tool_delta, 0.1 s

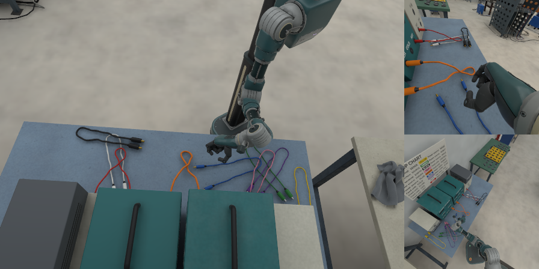R 132 996 446, -26 89 -37, -80 1 60, 13, tips 18 27 107, 18 67 108, 6 43 74, -10 40 66, -21 39 60. Base. Camera 1108, 7 87 49, 100 -8 0

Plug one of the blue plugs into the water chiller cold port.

R504528504491501517501t500500500m500500500r500501500l501500500 B500500500
